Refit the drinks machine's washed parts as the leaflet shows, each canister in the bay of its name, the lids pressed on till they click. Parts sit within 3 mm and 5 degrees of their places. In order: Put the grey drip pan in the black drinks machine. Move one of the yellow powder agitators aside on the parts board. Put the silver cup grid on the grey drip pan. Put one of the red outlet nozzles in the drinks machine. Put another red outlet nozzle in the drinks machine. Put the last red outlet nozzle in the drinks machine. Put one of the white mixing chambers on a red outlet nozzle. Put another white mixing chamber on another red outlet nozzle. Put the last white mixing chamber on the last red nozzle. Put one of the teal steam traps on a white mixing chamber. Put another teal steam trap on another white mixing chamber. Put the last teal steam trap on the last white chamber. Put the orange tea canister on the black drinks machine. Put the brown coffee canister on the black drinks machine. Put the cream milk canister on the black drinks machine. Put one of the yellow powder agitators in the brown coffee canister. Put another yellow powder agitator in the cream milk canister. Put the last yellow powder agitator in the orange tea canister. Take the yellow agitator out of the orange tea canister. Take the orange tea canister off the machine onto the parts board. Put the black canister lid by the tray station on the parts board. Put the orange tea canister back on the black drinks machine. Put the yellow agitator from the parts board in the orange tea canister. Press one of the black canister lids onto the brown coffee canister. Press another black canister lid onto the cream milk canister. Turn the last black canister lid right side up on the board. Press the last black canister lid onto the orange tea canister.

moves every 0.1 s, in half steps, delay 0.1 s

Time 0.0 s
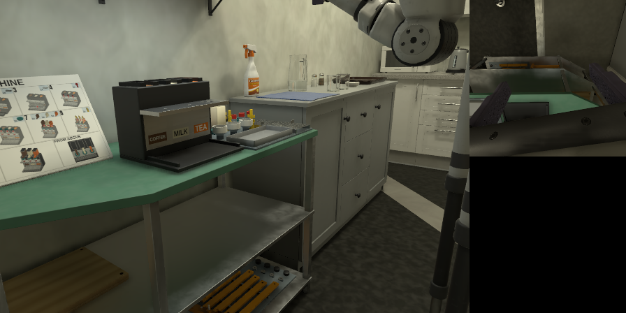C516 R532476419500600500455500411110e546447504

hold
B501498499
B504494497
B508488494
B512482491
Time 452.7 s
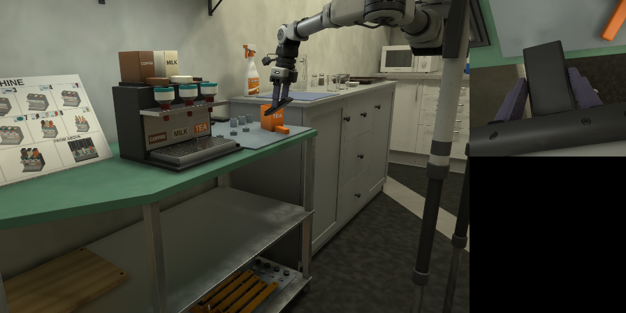C516 R533542555483598507552503585057e588471475

R459536537520504528500e500540491
R461536538520504528500
R462536539520504528500
R461536538519504526500
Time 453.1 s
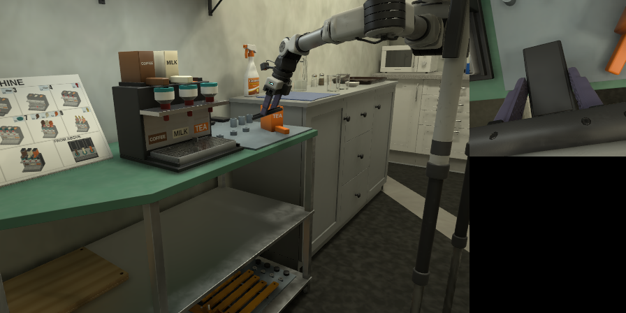C516 R523550563463590522554502584057e588482473

R461534538519504526500
R463532537519504526500
R467528532518504524500
R476524527513502520500
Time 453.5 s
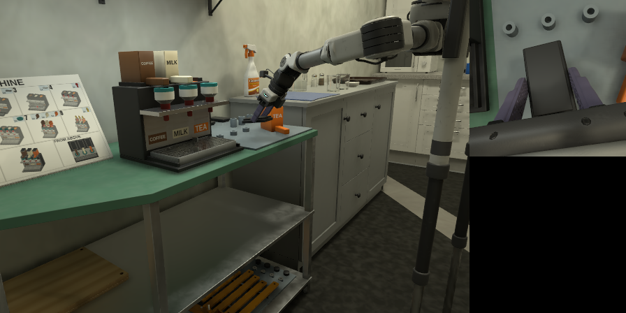C516 R515556569450580533556501583057e588492473

R486514517509502511500
hold
hold
hold
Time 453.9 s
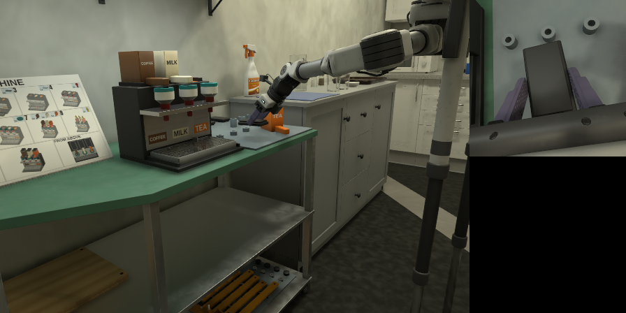C516 R513559571445575537557501582057e588499473

R501500502
hold
R501500502
R501500502
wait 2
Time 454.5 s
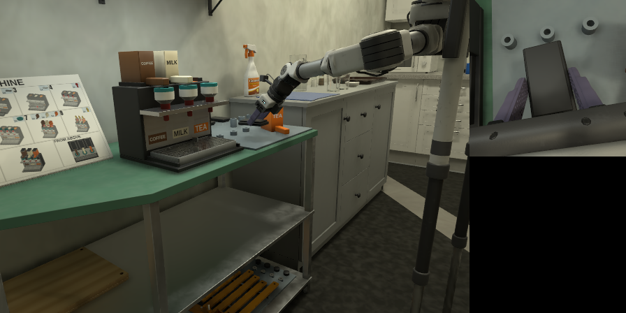C516 R513559572445575537557501582057e588499473

hold
R499524498
R500546496
R500554496501502502500
R502544495
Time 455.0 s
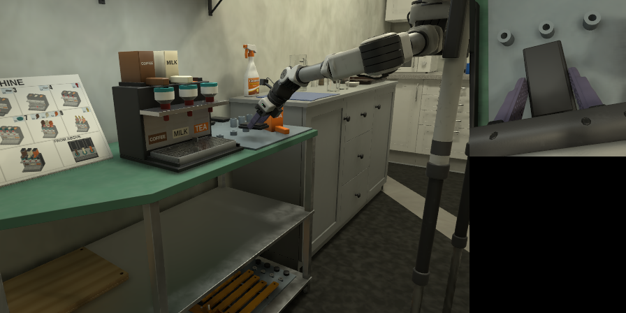C516 R513565571445575537557501582057e589504473

R502532499
R500522500
R500512500
hold
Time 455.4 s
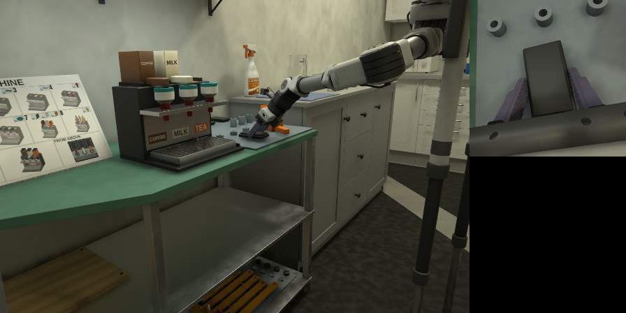C516 R513572571445575538558501582057e589507473

hold
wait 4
R499498498
hold
hold
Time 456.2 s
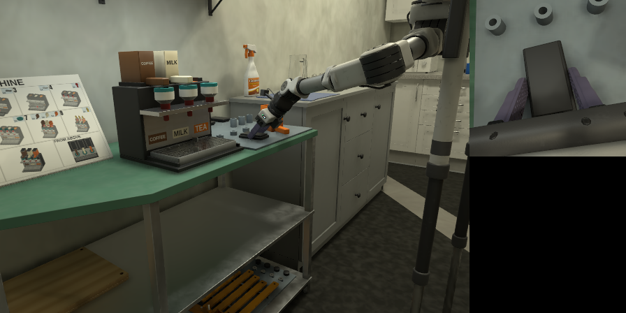C516 R513571570445575538558501582057e589507473

hold
R500500500500500500518
hold
hold
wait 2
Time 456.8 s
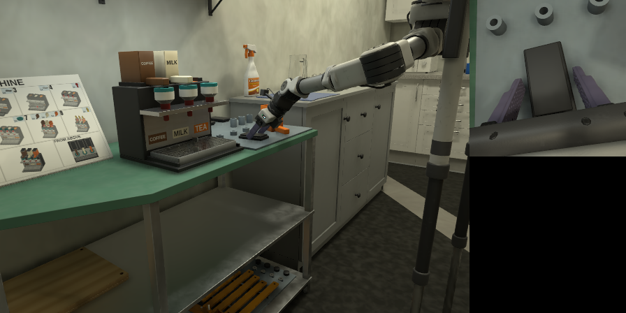C516 R513571570445575538558501582075e589507473

hold
R502488499
R507464496
R510440494
R513426495
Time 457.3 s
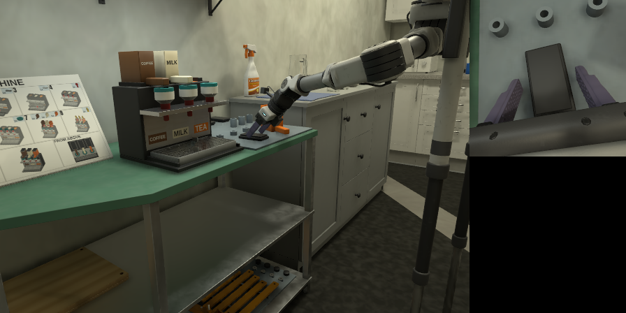C516 R514566570445574538557501582075e590502472

R514416501
R518404508
R524396514499500498500
R529394518
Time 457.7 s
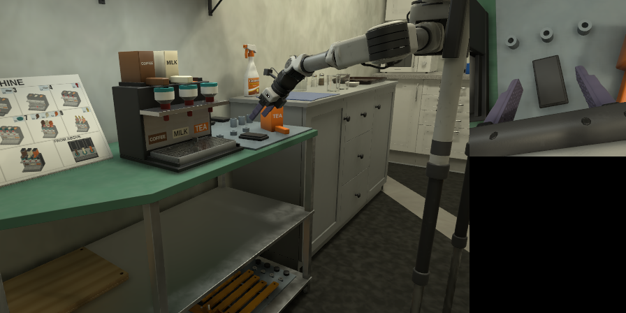C516 R517548571445574538558501582075e590489470

R536398523496504497500
R551406529493506492500
R567422534489508488500
R582440539487512485500
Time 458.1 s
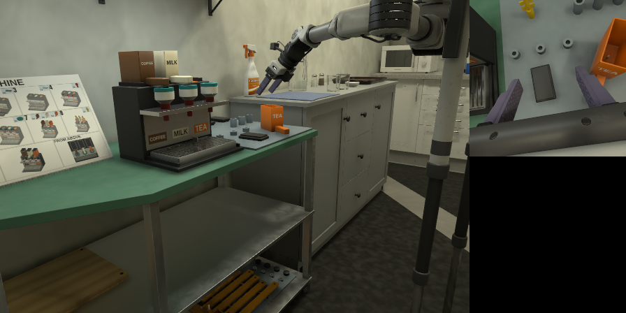C516 R527527576449578537560502580075e590473472

R594458541483516482500
R602472544481516478500
R607482543480518477500e475454549
R608486545480518477500e471456555
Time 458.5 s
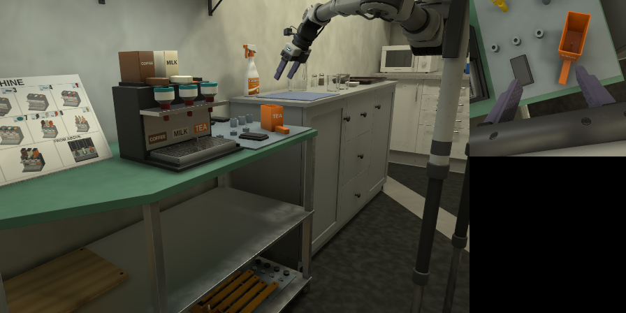C516 R544519584461586532567502574075e587465478

R598488539481516478500e465480556
R580490533483514482500e458510548
R554494523490510487500e469516535
R525498511496504493500e485508518
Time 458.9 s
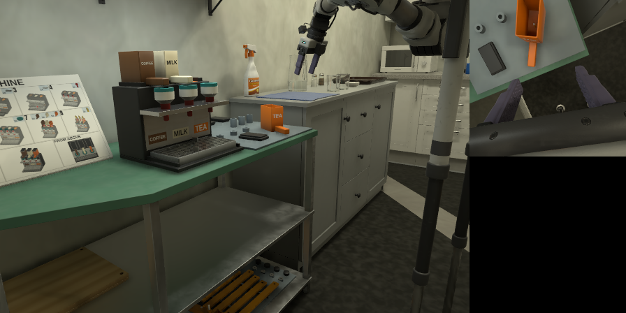C516 R566516593479595523576501565075e579461490

hold
hold
hold
hold
hold
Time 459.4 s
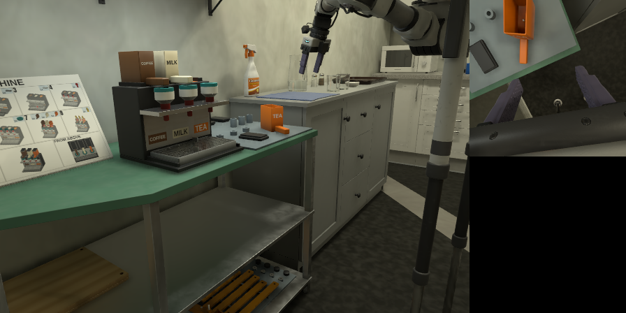C516 R567516594481596522576500565075e578461491

R499500503
R499500507503498501500
R502500515507496501500
R502498524513494502500
R502496533517492502500
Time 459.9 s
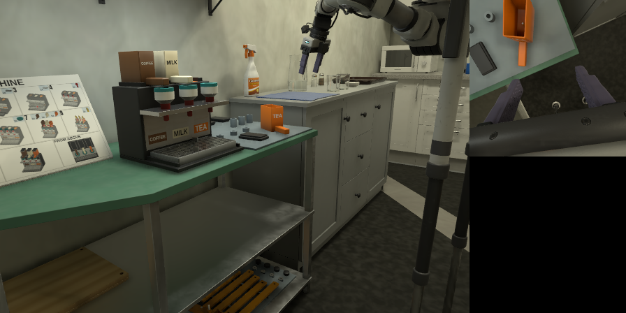C516 R567516596480595525575498566075e578462491

R506494543522488502500
R508490551526488501500
R510488559530486500500
R516484565535486497500
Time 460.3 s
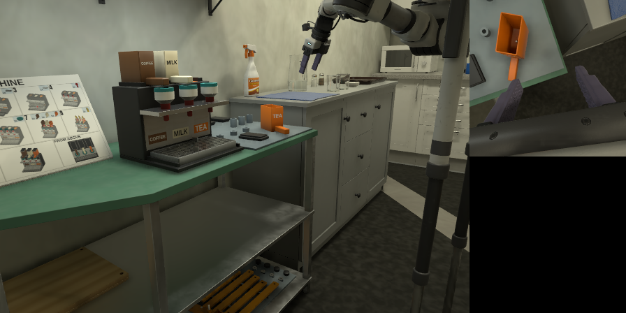C516 R569514607476588541569486571075e575466494

R524478571540486494500
R530470575545488491500e485532515
R539462579548490487500e483534519
R551456579552490482500e482538521
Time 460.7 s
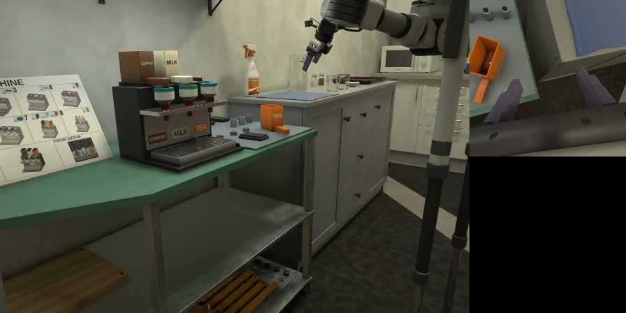C516 R574509621476576561561464570075e573471496

R563448579554494477500e480542522
R573440574554500470500e482546526
R585430567556504464500e482546526
R591422559559510462500e486542524
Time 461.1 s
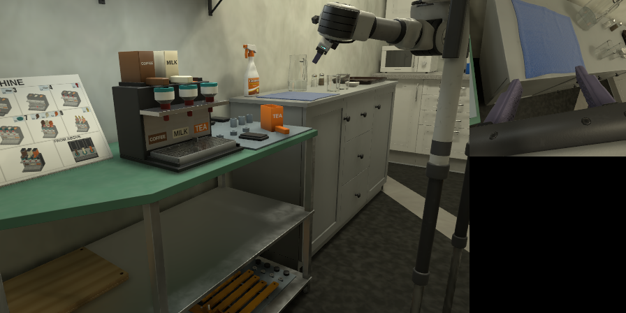C516 R590496639488547587547425547075e568481503

R581422551559520467500e492530514
R561434535551526481500e498508501
R539458520538528499500e502492492
R521490509526528518500e506478485
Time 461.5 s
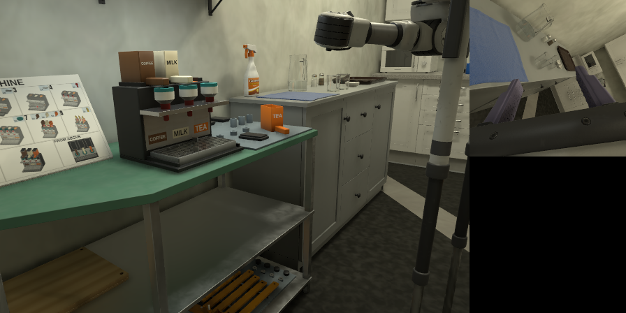C516 R603482647508514599540409510075e567483505

R513520499517528530500e509468483
R515544489511528535500e511466487
R523558480502532536500
R537558472497538531500
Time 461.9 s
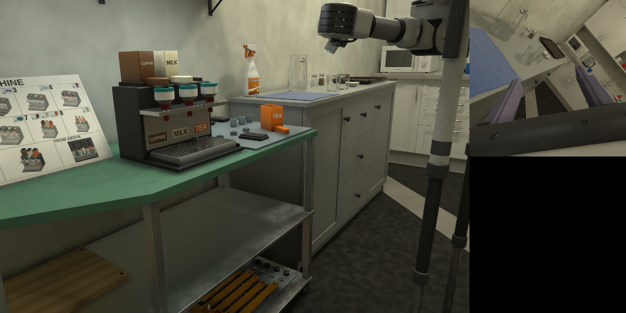C516 R607490645526511596560421492075e569477502

R562536468494548517500e503476501
R586518461486554508500e497486511
R588520453474552507500e496490521
R571534447465546511500e495490519
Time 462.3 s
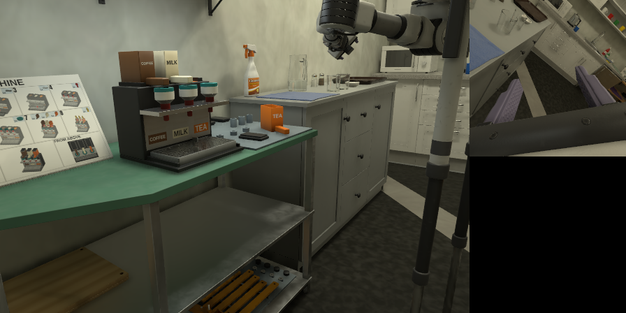C516 R620496638553521582562425478075e569474503

R547550444457536517500e495492519
R520562445452526525500e494492517
R492568449450516530500e494496522
R468566456451504535500e495494519
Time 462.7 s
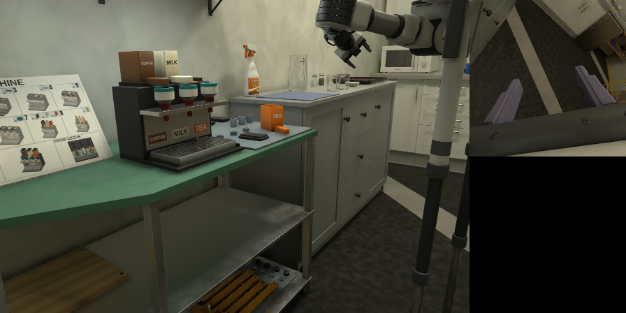C516 R627508626563555554570429490075e568472507

R448562460453492538500e496494518
R435552465456484541500e496492518
R424542474461478540500e495492519
R418530480468472541500e496492518
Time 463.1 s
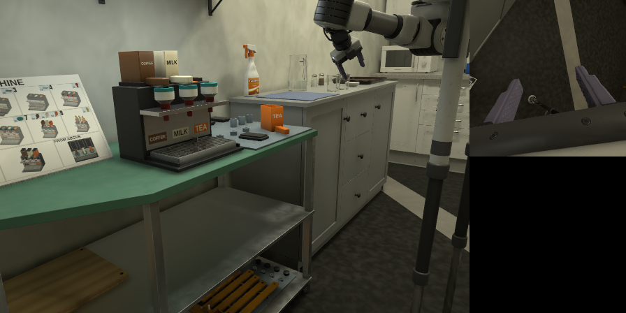C516 R614520618540584537586452518075e567471510

R415518483474468540500e498492513
R416508485480466539500e499494514
R422500488485466534500e498494513
R429494492490468531500e499494510
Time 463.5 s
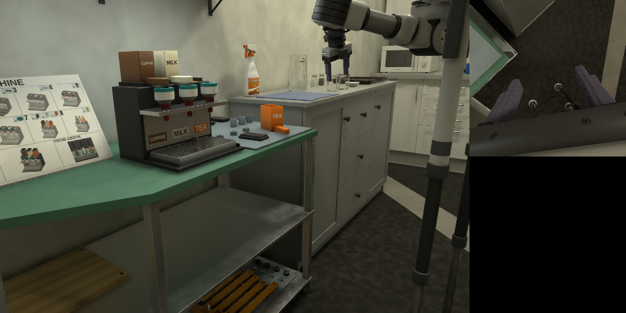C516 R597522615508596528587480544075e566470513

R439490493492472527500e499494510
R448488493495476524500e498496505
R458488494497480520500e498496505
R469490497499484514500e499496507
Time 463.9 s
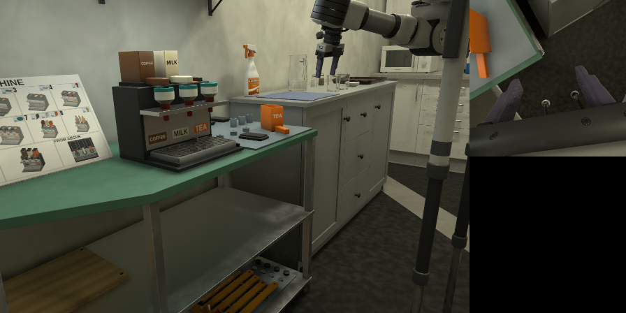C516 R586520613486596524580497560075e566470514

R478492498500488509500e500498504
R488496500500494504500
hold
hold
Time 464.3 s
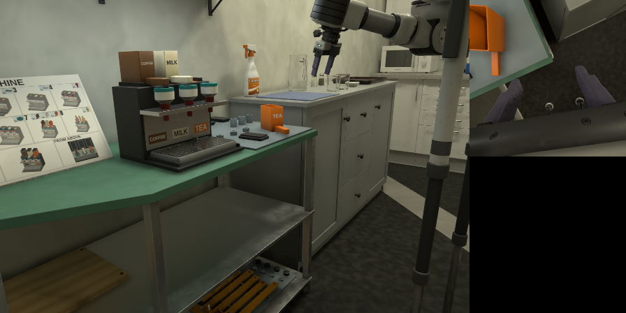C516 R583518613481596523576500565075e566469514

hold
hold
hold
R502500499
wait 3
B502501502
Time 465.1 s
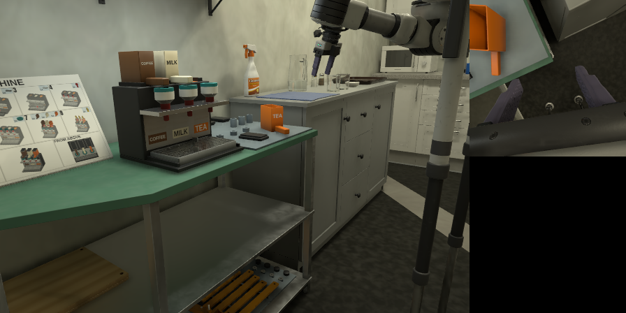C516 R583518613481596523576500565075e566469514

B511506509
B524514521
B537522533
B545528541
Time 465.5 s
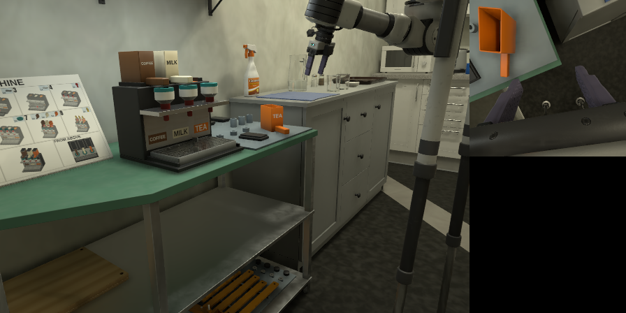C516 R567518610480595522573500569075e556469511

B549530544
B548529543
B542525538
B531519529
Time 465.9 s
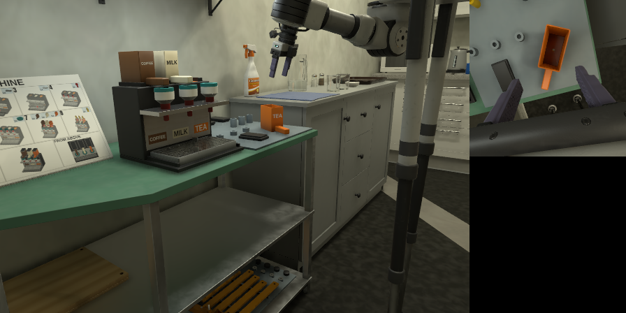C516 R535519602478596519565500576075e537469504

B518511517
hold
R504498500
hold
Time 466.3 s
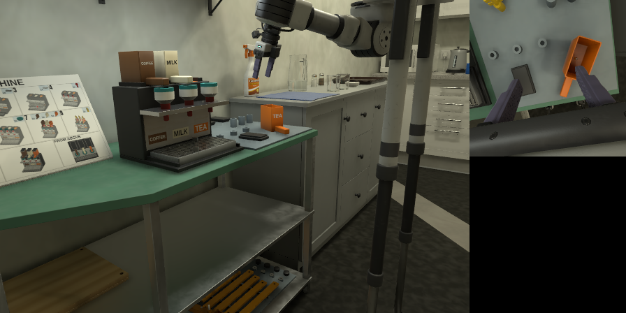C516 R523519598477596518561500579075e526469498

hold
hold
hold
hold
R499510507505506504500
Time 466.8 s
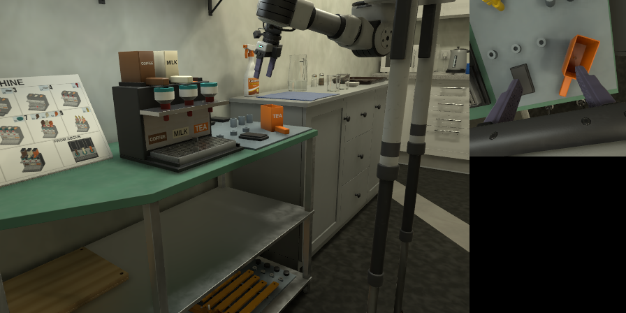C516 R523519598477596518562500579075e527469498

R500522516507514508460
R501532522510522510460
R502538529514526513460
R501540531517528514500
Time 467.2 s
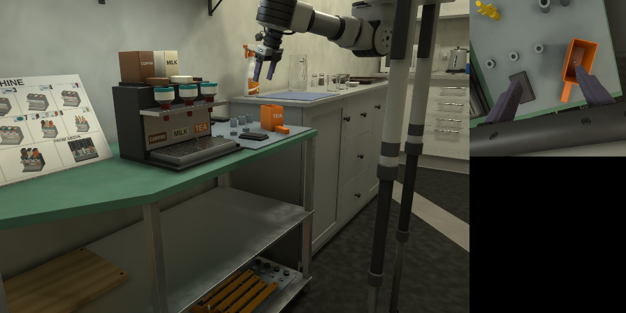C516 R523523601474594524568500573075e527473498

R503540530518528515500
R505538529519526514460
R507536528518526513467
R508534527518526511500
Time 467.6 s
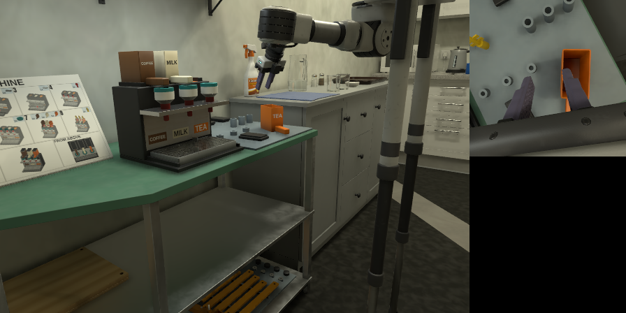C516 R523532608471586543583500556035e527485494

R512532525519526510500
R513528520518522508500
R510520513515516506500
R507510508
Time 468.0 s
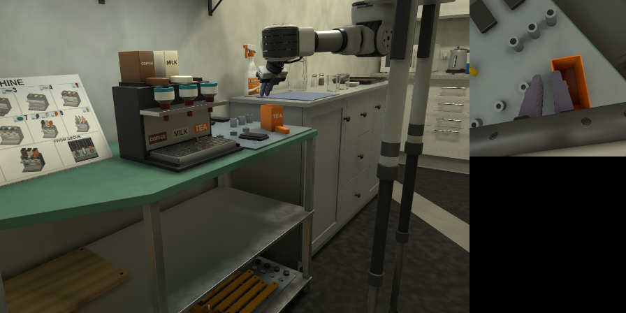C516 R526539613474578557591500541015e529495489

R502502503503502501500
hold
R499500498
R499504498
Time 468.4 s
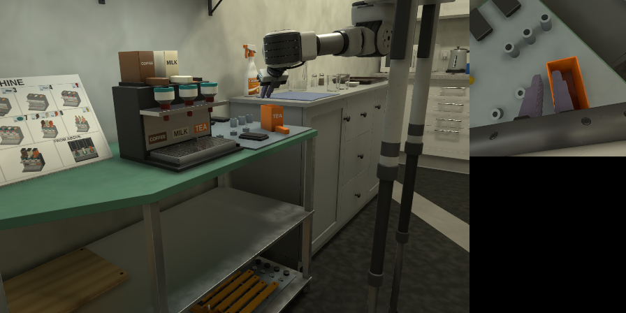C516 R526540613475576559592500539015e530496489

R499520498
R499536498
R499544498
R499542498
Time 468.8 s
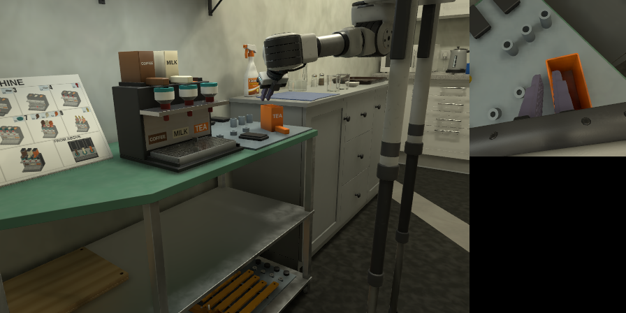C516 R526545613475576559592500539015e531500489

R500538500
R500532500
R500518500
R500506500
